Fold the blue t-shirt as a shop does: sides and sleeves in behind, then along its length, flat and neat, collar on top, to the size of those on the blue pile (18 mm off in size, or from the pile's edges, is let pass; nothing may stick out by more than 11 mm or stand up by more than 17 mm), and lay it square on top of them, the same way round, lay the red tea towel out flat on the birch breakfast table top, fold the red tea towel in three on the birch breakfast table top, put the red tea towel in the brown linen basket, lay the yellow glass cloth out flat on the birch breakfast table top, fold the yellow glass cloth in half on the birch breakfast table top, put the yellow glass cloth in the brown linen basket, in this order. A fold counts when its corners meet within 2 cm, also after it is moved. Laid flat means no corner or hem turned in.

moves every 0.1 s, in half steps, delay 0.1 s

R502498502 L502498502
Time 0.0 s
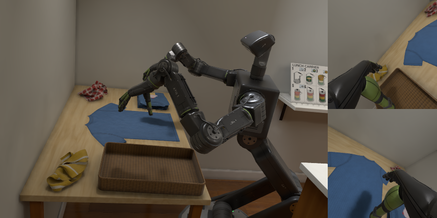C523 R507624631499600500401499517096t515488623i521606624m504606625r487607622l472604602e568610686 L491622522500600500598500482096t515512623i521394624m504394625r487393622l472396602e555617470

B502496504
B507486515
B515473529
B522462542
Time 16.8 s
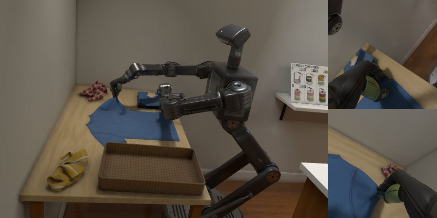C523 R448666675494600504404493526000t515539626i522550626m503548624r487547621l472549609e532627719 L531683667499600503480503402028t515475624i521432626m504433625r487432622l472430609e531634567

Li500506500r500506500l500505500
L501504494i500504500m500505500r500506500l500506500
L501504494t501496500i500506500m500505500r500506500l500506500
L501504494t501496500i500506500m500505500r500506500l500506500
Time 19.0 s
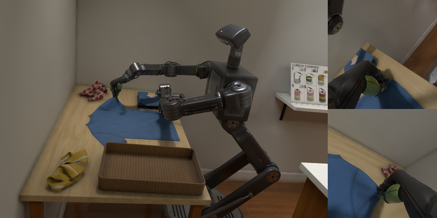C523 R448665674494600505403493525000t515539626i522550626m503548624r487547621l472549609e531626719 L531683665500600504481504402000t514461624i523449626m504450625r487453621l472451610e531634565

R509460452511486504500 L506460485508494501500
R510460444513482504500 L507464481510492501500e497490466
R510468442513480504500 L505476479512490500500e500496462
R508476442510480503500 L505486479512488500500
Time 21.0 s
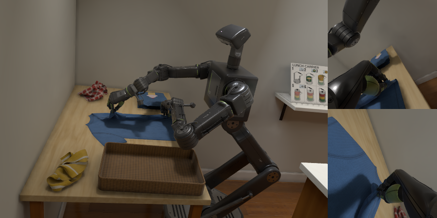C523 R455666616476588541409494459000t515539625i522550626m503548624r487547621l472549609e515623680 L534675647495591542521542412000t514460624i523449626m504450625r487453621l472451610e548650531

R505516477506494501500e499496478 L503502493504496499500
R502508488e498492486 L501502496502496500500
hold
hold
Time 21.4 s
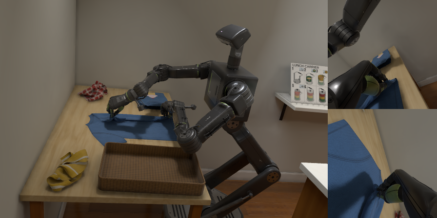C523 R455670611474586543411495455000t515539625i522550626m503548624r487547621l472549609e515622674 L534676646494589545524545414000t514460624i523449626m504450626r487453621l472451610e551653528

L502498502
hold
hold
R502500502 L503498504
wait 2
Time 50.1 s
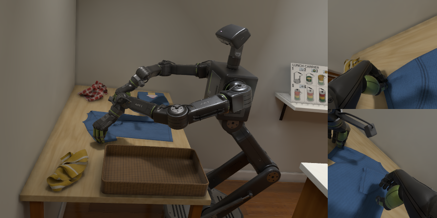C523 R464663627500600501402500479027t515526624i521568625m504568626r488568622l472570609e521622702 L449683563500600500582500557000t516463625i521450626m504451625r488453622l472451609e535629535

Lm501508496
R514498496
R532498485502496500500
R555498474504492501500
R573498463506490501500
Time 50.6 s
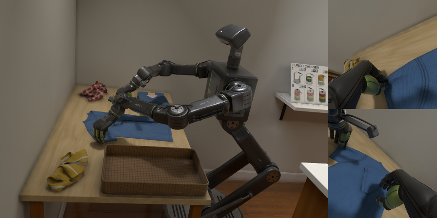C523 R467663626500600502402500478027t515526624i521568625m504568626r488568622l472570609e521622702 L449683563500600500582500557000t516463625i522450626m504451625r488453622l472451609e535629535

R586500455506488499500
R590502452506488499500
R588504453506490499500
R588504453506490499500
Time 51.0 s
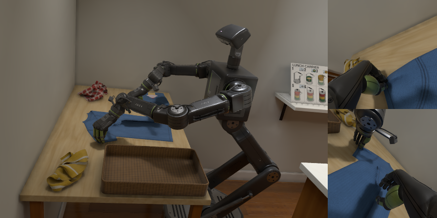C523 R484664617499600506404501471027t515526624i521568625m504568626r488568622l472570609e519622698 L449683563500600500582500557000t516463625i522450626m504451625r488453622l472451609e535629535

R588506451504492499500
R586506451504494499500
R585508449504494499500
R585510449e490496429
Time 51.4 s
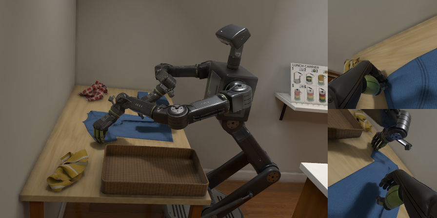C523 R503665607498600509406502465027t515526624i521568625m504568626r488568622l472570609e517624688 L449683563500600500582500557000t516463625i522450626m504451625r488453622l472451609e535629535

R585514449e489480425
R581518448500498500500e492474418
R574524451e497476422
R561530459e504492431
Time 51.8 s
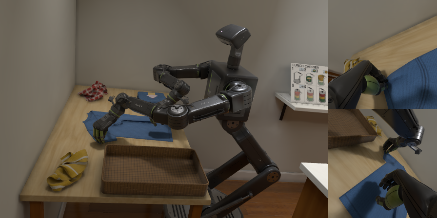C523 R520669596498599510407502463027t515526624i521568625m504568626r488568622l472570609e514621671 L449683563500600500582500557000t516463625i522450626m504451625r488453622l472451609e535629535

R546530469
R533524479
R521512489
hold
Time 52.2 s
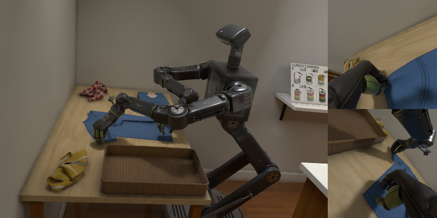C523 R531675588498599510407502463027t515526624i521568625m504568626r488568622l472570609e516621659 L449683562500600500582500557000t516463625i522450626m504451625r488453622l472451609e535629535

R502500502
hold
hold
R504498497 L503498495 B500499499
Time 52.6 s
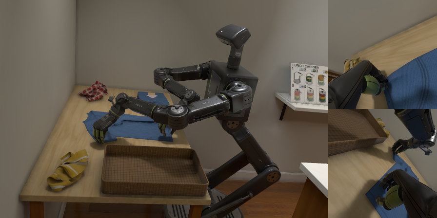C523 R532676588498599510407502463027t515526624i521568625m504568626r488568622l472570609e516622658 L449683562500600500582500557000t516463625i522450626m504451625r488453622l472451609e535629535

R505498491500498500500 L506498485500498500500 B500498497
R508498483 L510498474500496500500 B501495493
R510498474500496500500 L517498461500496500500 B501492489
R513498468500494500500 L519498449500494500500 B501489485
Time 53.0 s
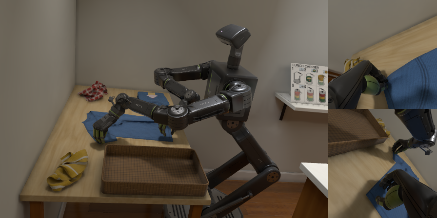C523 R532676587498599510407502463027t515526624i521568625m504568626r488568622l472570609e516622658 L449683562500600500582500557000t516463625i522450626m504451625r488453622l472451609e535630534

R515498461500492500500 L522498442500494500500 B501487483
R518496455500492500500 L525498434500492500500 B501486481
R517496451498492500500 L526498429500492500500 B501486480
R519498449498492500500 L528498427500492500500e531494447 B501485479
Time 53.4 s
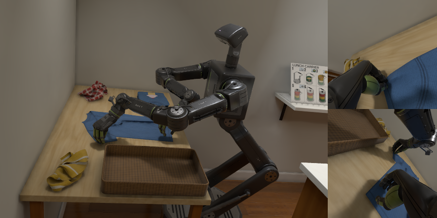C523 R532676588499599511407503463027t515526624i521568625m504568626r488568622l472570609e519622659 L449683562500600500582500557000t516463625i522450626m504451625r488453622l472451609e535630533

R517498451500492500500 L526498427500492500500e529494451 B502485479
R518498455500492500500 L525498434498492500500e528492455 B502486481
R514498459498492500500 L522498440498494500500e527498462 B501488483
R513498466498494500500 L518498447500494500500e525498466 B501489485
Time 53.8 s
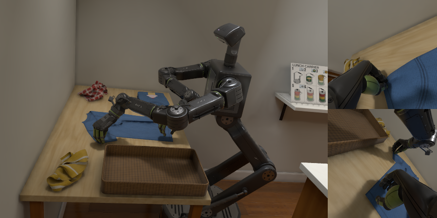C523 R532676588499599511407503463027t515526624i521568625m504568626r488568622l472570609e523621661 L449683562500600500582500557000t516463625i522450626m504451625r488453622l472451609e534629533

R512498472500496500500 L516498457 B501491487
R509498480 L512498472500496500500 B501494491
R505498491500498500500 L508498485 B500497495
R504498497
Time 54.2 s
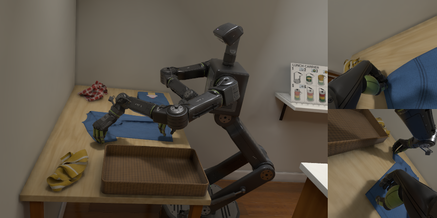C523 R532676588499599511407503463027t515526624i521568625m504568626r488568622l472570609e525621663 L449683562500600500582500557000t516463625i522450626m504451625r488453622l472451609e534629534

hold
hold
hold
R500506498496506503500e505516495
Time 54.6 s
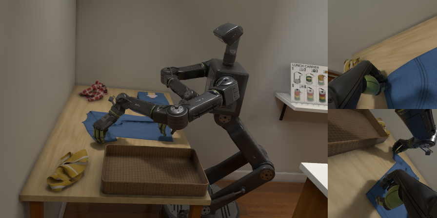C523 R532676588499599511407503463027t515526624i521568625m504568626r488568622l472570609e526621663 L449683562500600500582500557000t516463625i522450626m504451625r488453622l472451609e534629534

R501516492493510507500
R503520492491512507500e513536490
R501520496491512505500e512538496
R502518498494508503500e510532499
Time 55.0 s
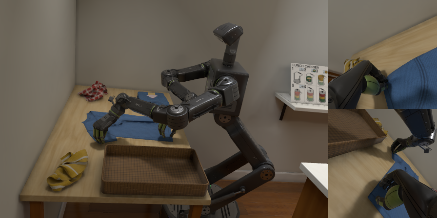C523 R531678586496600508405499467027t515526624i521568625m504568626r488568622l472570609e527626662 L449683562500600500582500557000t516463625i522450626m504451625r488453622l472451609e534629534

R500514500e508524499
R502510502e508524501
R502508502e507522503
Re504512499
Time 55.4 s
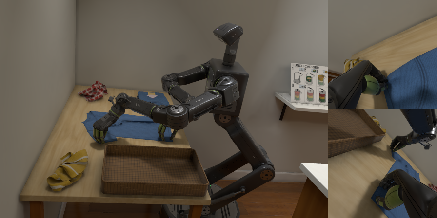C523 R531682585495600505404497472027t515526624i521568625m504568626r488568622l472570609e529632662 L449683562500600500582500557000t516463625i522450626m504451625r488453622l472451609e534629534

hold
Rt501499500
hold
Rt501505500i500495500m500494500r500494500l500495500
R501504504t501504500e504510501
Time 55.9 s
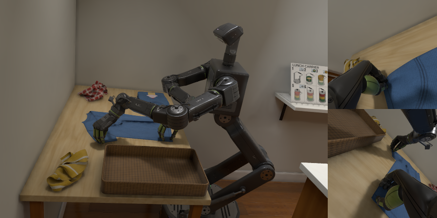C523 R531682585495600504404497472027t514526624i521568625m504568626r488568622l472570609e529633662 L449683562500600500582500557000t516463625i522450626m504451625r488453622l472451609e534629534

R501506504i500495500m500494499r500494500l500495500e507518503
R498506502t501504500i500495500m500494499r500494500l500495500e506518501
R496506503i500495500m500494500r500494500l500495500e506516501
R494506501t501504500i500495500r500494500l500495500e504512501
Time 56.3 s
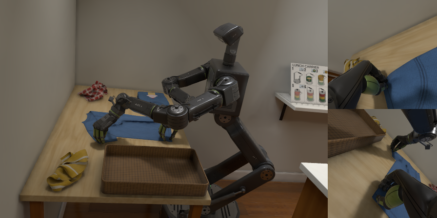C523 R531682585495600504404497472017t514529624i521562626m504560625r488560622l472563609e530636662 L449683562500600500582500557000t516463625i522450626m504451625r488453622l472451609e534629534

Rt501505500i500494500m500495500r500494499l500495500
R496506503t501505500i500494500m500494500r500494500l500495500
R494506503t501505500i500494500r500494500l500495500
R494506501t501506500i500493499m500495500r500495500l500495500
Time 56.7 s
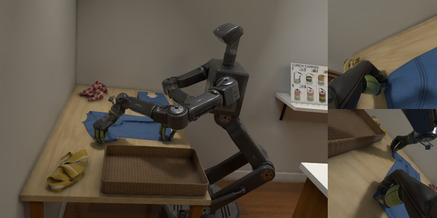C523 R530682585495600504404497472009t514532624i521557626m504555626r488554622l472558609e531637663 L449683562500600500582500557000t516463625i522450626m504451625r488453622l472451609e534629534

R494506503t501506500i500493499m500494500r500495500l500495500
Rt501501500i500493499m500495500l500494500
Rt501508498i499496499m500498499
Rt503520493i498490496m500495497
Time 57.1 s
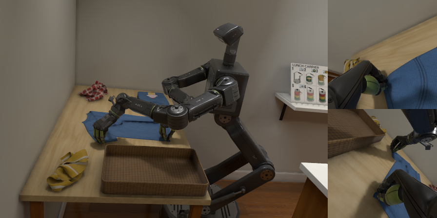C523 R529682585495600504404497472000t514535625i522548625m504549626r488548622l472551609e530637663 L449683562500600500582500557000t516463625i522450626m504451625r488453622l472451609e534629534

Rt504531487i498486494m501492495
R500506502t504530486i498485493m501491495
hold
Rt504529486m500490495
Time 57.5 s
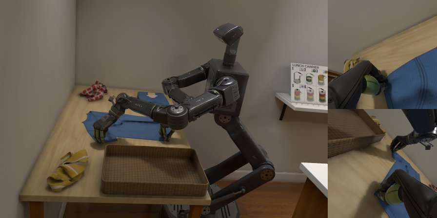C523 R529683585495600504404497472000t515540624i521547625m505550626r488547622l472549609e530637663 L449683562500600500582500557000t516463625i522450626m504451625r488453622l472451609e534629534

hold
Rt504529486i497485493
L502496502
R501500506 L501486504
R499494510498500498500 L499474508
R500486516495502497500 L498460514500502500500
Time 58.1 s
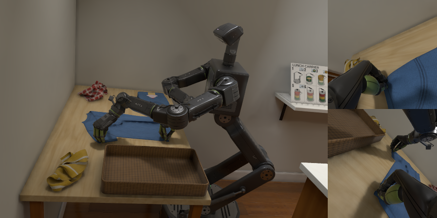C523 R529682585495600504404497472000t515541624i522547625m506550626r488547622l472549609e530637663 L449682562500600500582500557000t516463625i522450626m504451625r488453622l472451609e534628534

R501476520493500497500m499489494 L499450520498504500500
R501472522493500497500 L500446524496508501500
R501474522493500497500 L500450528494510501500
R499474522492500497500t505527486i497484492 L500454528492512503500
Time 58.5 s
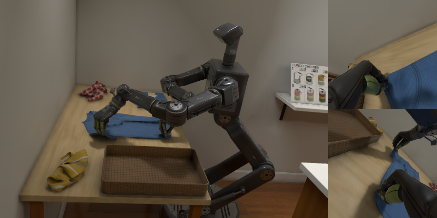C523 R529678589498600500404498472000t513543623i522547625m502549626r488547622l472549609e528636668 L448672567500600498584501554000t516463625i522450626m504451625r488453622l472451609e533625535

R499476522492498497500 L500460528492514503500
R501480520492498497500 L500468526492514503500
R502486516492498497500e492492525 L501476522492512503500
R502490512t505525487e491484520 L502482516494508501500
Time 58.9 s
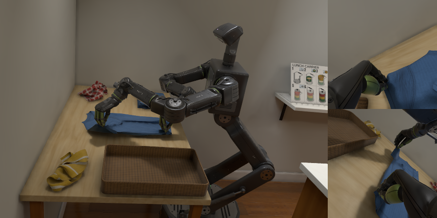C523 R529674593500600494404498472000t513545622i522549625m502549626r488547622l472549609e526635674 L448665572497600493589506545000t516463625i522450626m504451625r488453622l472451609e531622536

R501492508498500498500e492482511 L501488510496506501500
L501494506
R503498504
hold
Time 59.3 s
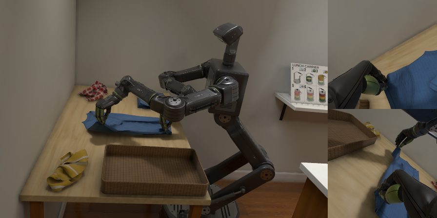C523 R529673594501600492404499471000t513545622i522549625m502549626r488547622l472549609e525632677 L448663573496599490591508541000t516463625i522450626m504451625r488453622l472451609e530621537

hold
R500498502498500500500
hold
hold
hold
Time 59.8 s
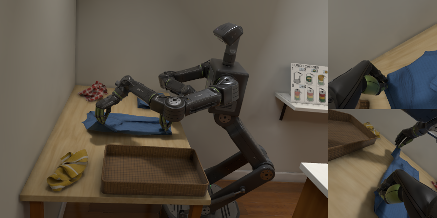C523 R529673594501600491404498471000t513545622i522549625m502549626r488547622l472549609e525632677 L448663573496599491591508542000t516463625i522450626m504451625r488453622l472451609e530621537

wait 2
R503494508498498500500 L502486516496504501500
R502492514496498501500 L502476530492510501500
R501490520492498499500 L501464546490514501500e485480518
R500488526490496499500 L498460557488518502500
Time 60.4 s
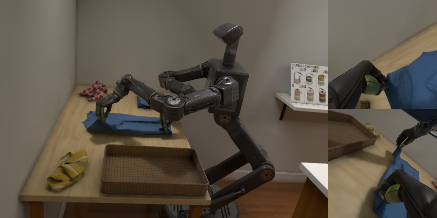C523 R529672595501599490404498470000t513545622i522549625m502549626r488547622l472549609e524632679 L448661576495599488592509538000t516463625i522450626m504451625r488453622l472451609e529621538

R500488528488496500500 L499462565486520500500
R500488526488498500500 L499470565486520500500
R502492526488498498500 L499478565486520500500
R502492526490496499500 L499484565486520498500
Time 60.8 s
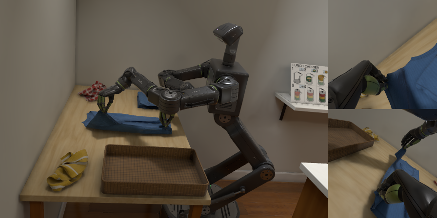C523 R528670600502598482405496469000t513545622i522549625m502549626r488547622l472549609e524633688 L447653588493598480596512524000t516463625i522450626m504451625r488453622l472451609e524616545

R500494526490496499500 L500488567485520496500
R500496526488498500500 L500490567485520496500e481484547
R502498526488498498500 L499494565485520496500
R502500526490498499500 L499496563486520498500
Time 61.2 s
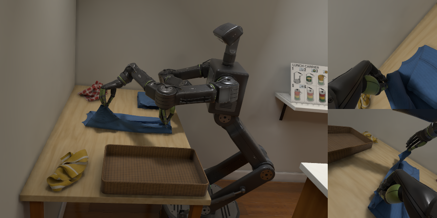C523 R528669605503596473406494467000t513545622i522549625m502549626r488547622l472549609e525634698 L447651602491595470599512508000t516463625i522450626m504452625r488453622l472451609e520614555

R500500524490498499500 L501504561486518498500
R502502524488498500500 L501510559483518496500
R502502524488498500500 L498518557483518496500
R502504526490500497500 L498522555484518498500
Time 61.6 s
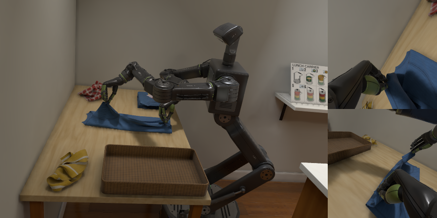C523 R528669610504594467406492466000t513545622i522549625m502549626r488547622l472549609e527636708 L446652613489592462599510495000t516463625i522449626m504452625r488453622l472451609e517613566

R500504524490500499500 L499526551482516499500
R501506522488498500500 L499526549481516497500
R501508522488498500500 L499526549483516494500e498504557
R502508524488500500500 L501528548483516494500e500500557
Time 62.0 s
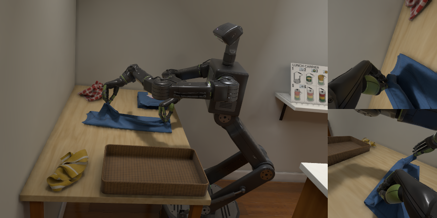C523 R528670615505591458407489466000t513545622i522549625m502549626r488547622l472549609e531639718 L445658625485586450598505480000t516462625i522449626m504452625r488453622l472451609e516615578

R501510522488500498500 L500530544481516495500
R501512522490498497500 L500530542481514495500
R501510518490498499500e538526537 L501530536485512494500
R502508516492500499500e543538530 L500526528487510494500
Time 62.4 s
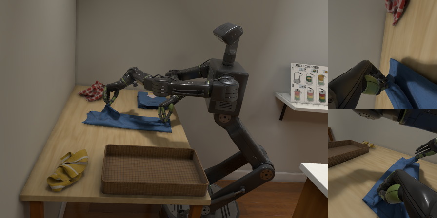C523 R528673620506586450407487466000t513546622i522549625m502549626r488547622l472549609e538641728 L445664635483579441595497469000t516462625i522449626m504452625r488453622l472451609e516616590

R501508510494500499500e539538520 L501518518489508496500
R501504506496500501500e532530513 L502512514493506497500
hold
hold
